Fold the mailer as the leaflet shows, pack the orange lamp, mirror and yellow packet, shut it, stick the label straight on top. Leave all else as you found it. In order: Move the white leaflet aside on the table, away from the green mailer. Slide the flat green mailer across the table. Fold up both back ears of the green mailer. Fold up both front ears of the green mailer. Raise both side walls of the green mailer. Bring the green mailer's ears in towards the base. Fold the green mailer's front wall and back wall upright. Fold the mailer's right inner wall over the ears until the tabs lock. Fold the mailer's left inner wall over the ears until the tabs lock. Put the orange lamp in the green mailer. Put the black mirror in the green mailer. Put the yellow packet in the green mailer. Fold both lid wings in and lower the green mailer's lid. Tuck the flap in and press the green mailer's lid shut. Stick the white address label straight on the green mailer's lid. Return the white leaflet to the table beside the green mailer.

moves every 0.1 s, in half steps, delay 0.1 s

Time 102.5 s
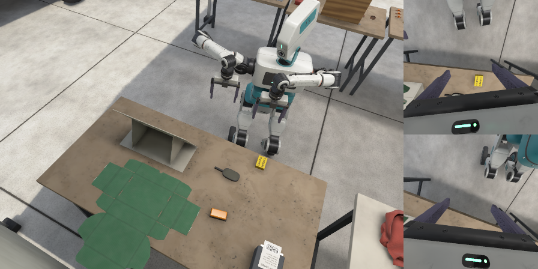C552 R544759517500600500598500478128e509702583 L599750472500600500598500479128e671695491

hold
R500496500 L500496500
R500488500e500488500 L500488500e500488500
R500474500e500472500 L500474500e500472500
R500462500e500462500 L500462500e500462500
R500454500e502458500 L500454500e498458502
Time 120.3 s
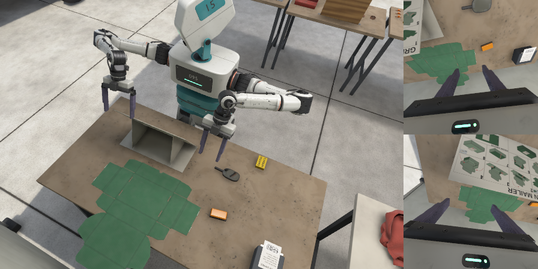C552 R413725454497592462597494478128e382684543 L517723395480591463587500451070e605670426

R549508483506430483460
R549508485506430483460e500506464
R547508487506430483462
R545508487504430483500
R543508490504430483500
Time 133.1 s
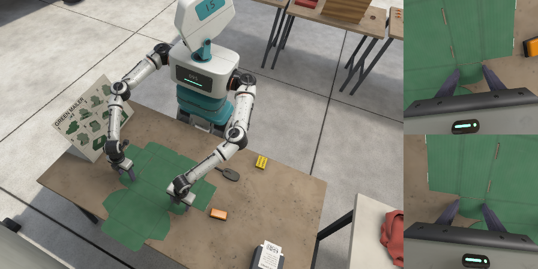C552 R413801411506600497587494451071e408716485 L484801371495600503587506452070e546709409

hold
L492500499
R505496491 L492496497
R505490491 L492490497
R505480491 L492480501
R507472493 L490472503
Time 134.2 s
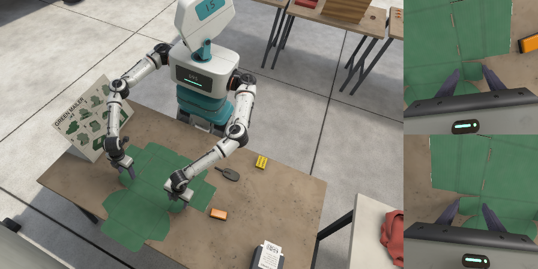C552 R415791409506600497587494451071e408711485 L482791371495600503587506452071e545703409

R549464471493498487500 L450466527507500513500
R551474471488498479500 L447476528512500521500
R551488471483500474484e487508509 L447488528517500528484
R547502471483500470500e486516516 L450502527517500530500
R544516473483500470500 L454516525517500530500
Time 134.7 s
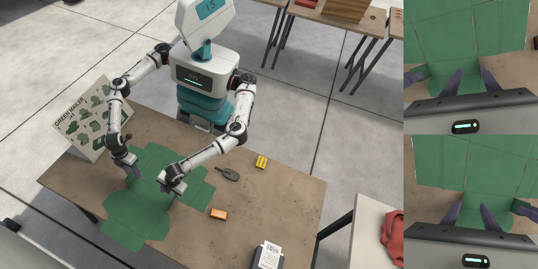C552 R427781402518598489585479452051e409708483 L470781378482598510585521452051e545701409

R538530478483500472500 L462532520517500528500
R530544481485500471500 L469546515515500529500
R524538483485500475500 L471540513513500527500
R521538488488500481500 L479536510510498519500
R515538490 L485536508505500510500
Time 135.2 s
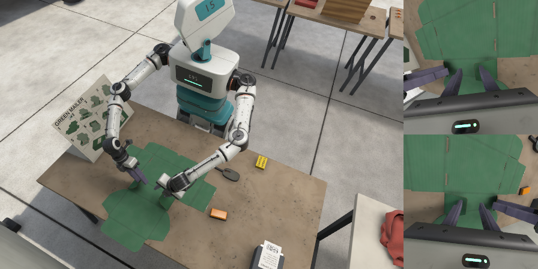C552 R437788396542587476576451457052e408719487 L460788384458588524576548457052e548713409

R511534493498500496500 L488536505500500504497
R506524495 L492526503e488508503
R502510498500500502500 L498508500500500498497
R494482503505500510500 L506482497495500490500
R483452510510500517500 L517452490490500483500
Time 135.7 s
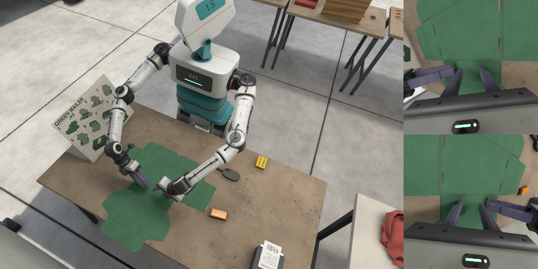C552 R439794395545585474575448459052e410722486 L457795385455586525575551458049e546715410

R464430520515500525500 L536430480485500475500
R449432533519500532518 L556432474483500468521
R434452561520500536500e469436513 L586452477480500464500e525430491
R431476591520500534500e448448541 L614476490482500466500e553440489
R461500611515500525500e440472562 L613500527487500475500e576458492
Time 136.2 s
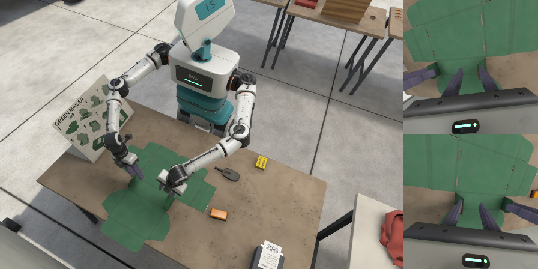C552 R428780403523596487584474453052e405709487 L470780380477597512584526453049e550701408

R500520619510500515500e441492570 L599520562492500485500e588472497
R524530620507500507500e449502572 L589530581495500490500e583484502
R532534617504500504500e457506567 L583532588497500492500e575490504
R536538615504500504500e468508560 L578538591e569496509
R539544611504500504500e473514555 L574544591502502496500
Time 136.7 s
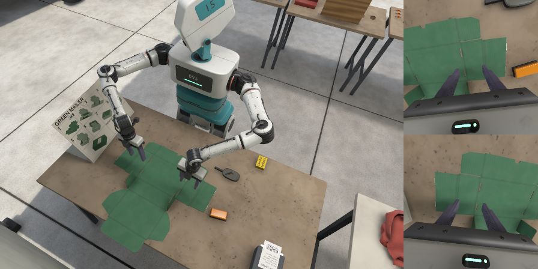C552 R427785434508600494587490451070e390706505 L497785395492600503587509452070e572693408

R543556602e482522544 L566554592502502496500
R543562590 L553562585
R530552553 L530554553
R516536514 L506536519
R512522495 L489520507
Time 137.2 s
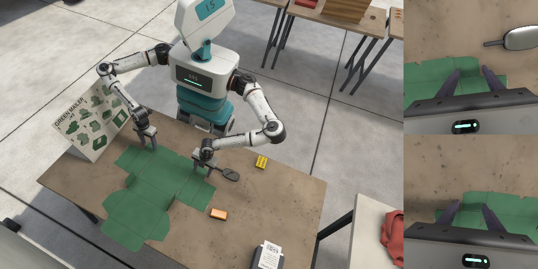C552 R438799459506600496587493451070e386712516 L513800417494600503587507451070e583698409

R515508490 L485508508
R513502493 L485504508
hold
hold
R504496498 L492498503
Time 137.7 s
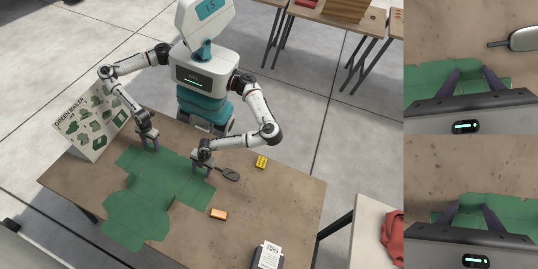C552 R440801458505600497587494451071e387713514 L511801418496600502587505451071e580698409

R506490497 L492490503
R506480495 L492480503
R510472495 L490472505
R513464493 L485464508
R519458488 L479458510
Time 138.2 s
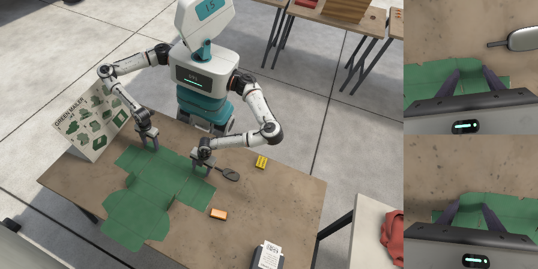C552 R440797458505600497587494451071e387711514 L511797418495600503587505451071e581696409

R526454483 L471454515
R536454480498498496495 L464454520502500504495e480474498
R544458475495498490500 L454458525505500510500
R549464471492498485488e505490487 L450466527508500515488
R551474471488500477500e498500504 L447476530512500523500
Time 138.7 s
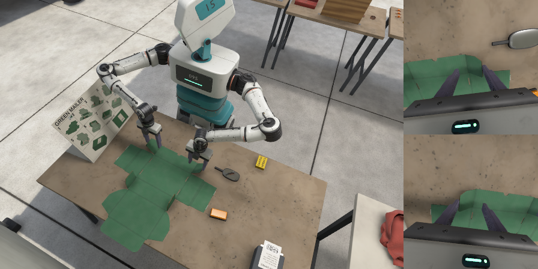C552 R447785454508600496587491451069e389706508 L504785422493600503587507452065e577690409

R553490470483500472492e494514517 L447490530517502528492
R550502473483500470500 L449504527517502532500
R546514473485500469500 L454518525517500532500
R540530478485500469500 L462534520517500530500
R530544483485500471500 L465542516517500528500
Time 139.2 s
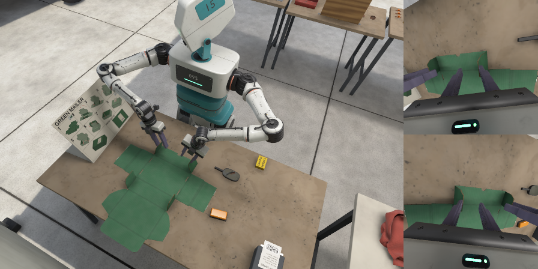C552 R459781447529594484582467454051e388710512 L491782429472595515582532454052e581695409

R524538483485500475500 L471536513513500525500
R519536488488500481500 L479536510510500521497
R515536490493500489500 L487538507505500512497
R511536493 L488534505502500504497
R508526495 L492524505
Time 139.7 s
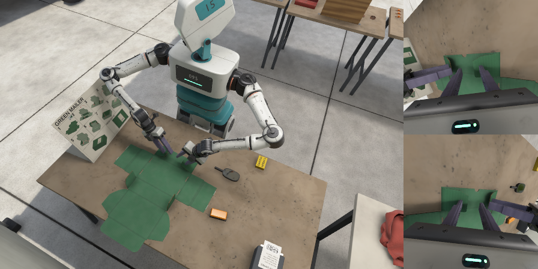C552 R465792443546585474574447458052e388721518 L485793432454585525574552458049e585707410

R502508500500500502500 L498510500498500498500
R494480505505500508500 L506482497495500492500e489472495
R483452510510500517500 L517452490492500483500e493452495
R466432518515500527500e497468486 L534432480485500473500e494438497
R447432528517500532518e496432476 L553434470481500468521e494434499
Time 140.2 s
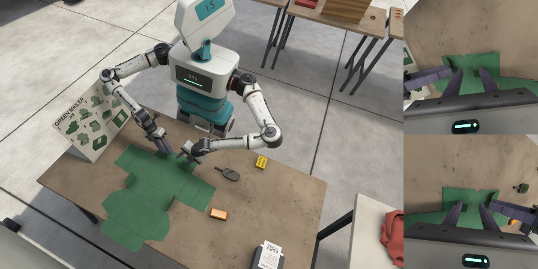C552 R463788444538590478578456456052e388717514 L487788431462590521578544456049e582699409

R411456535520500534500e489422491 L575454442480500466500e507444505
R381480532520500534500e487446513 L590478416482500466500e517462508
R371510517517500524500e489480527 L582508399487500473500e523488508
R373536497510500515500e489500527 L565536393492500483500e516512502
R378552486507500509500 L555552388495500488500e510520501
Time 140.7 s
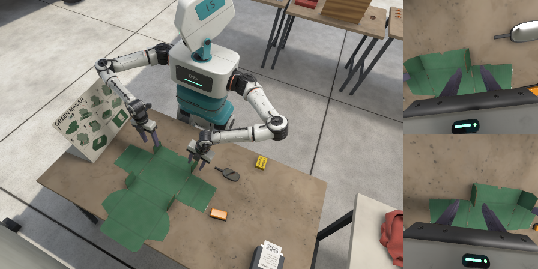C552 R436782451513599493586485451070e385706518 L506782411487599506586514451070e586692411

R384558482505500508500 L547556389495500492500e500522498
R383560480503500508500 L543558389495500494500e491528495
R392558481 L542558399495500494500e485532493
R436550486500500504500 L524550437e487526495
R483538492 L502538482e485516495
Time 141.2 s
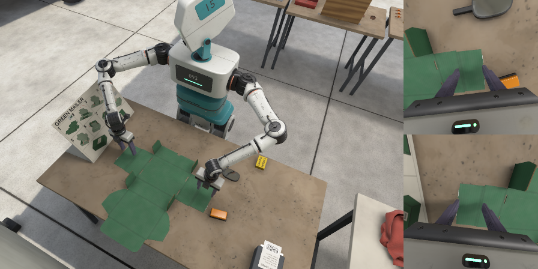C552 R405798446508600497587492451070e385711519 L519798383494600504587507451070e584700410

R513520491 L484520506
R523508488 L477508512
R523504490 L479502510
hold
R510502497
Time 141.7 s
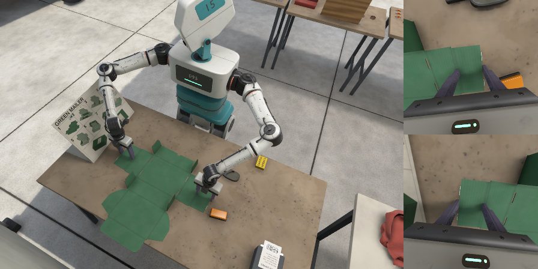C552 R407801444505600497587494451071e386712516 L516801383495600503587506451070e581701409

hold
hold
R510496495 L494496503
R512488495 L492488505
R512478495 L490478505
R514470495 L488470505
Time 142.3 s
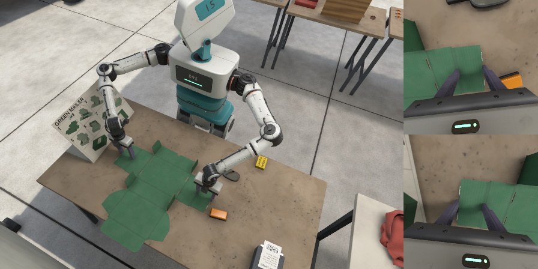C552 R407799444505600497587494451071e386711516 L516799383495600502587505451071e581700409

R517462490 L483462510
R523458488 L477458512
R532454483 L470456517
R540456480 L462456522
R548462473 L452462527e476476496
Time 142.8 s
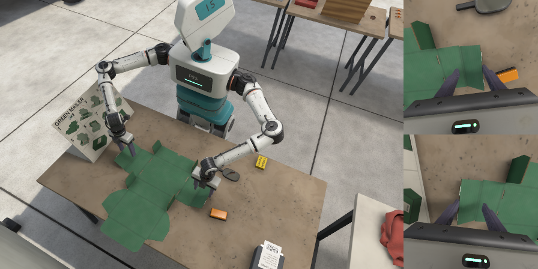C552 R412788442505600497587495450071e386707514 L511788386496600502587505451071e581695409

R555468470 L447470530502500504500e469482495
R563480465 L439482534e467492495
R565494465e520496460 L439496534e459498494
R561508468 L441510534
R551514473498498496486 L447514530502500504486
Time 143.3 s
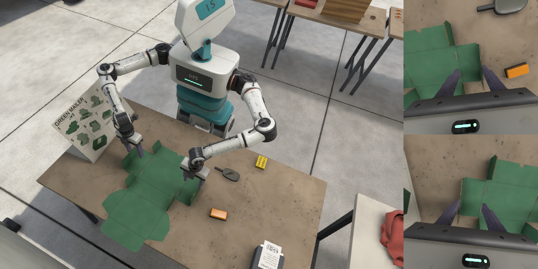C552 R425782435505600497587494451070e390705506 L499782393495600502587505451070e572691408

R532490483497500494500 L470490517505500508500
R504460498493500489500 L498460500507500513500
R453450529485500473500 L550450473515500527500
R403464556478500458500 L597464448522500538500e648524531
R384502566473500449500 L616502438529500549500e649552545
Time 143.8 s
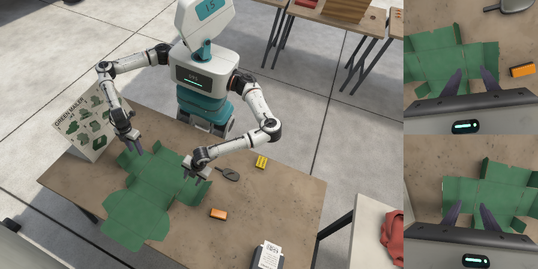C552 R419775438524596487584473453056e384706519 L504775390477597512584526453056e587694411

R393538559470500445500 L607538443532502555500e605566544
R447562528480500464500e496542563 L555562468520500538500
R505572493491500487480e504528502 L492570501505500514480
R532560481e506520477 L466560518
R527544487502500502460 L473546515498500498460
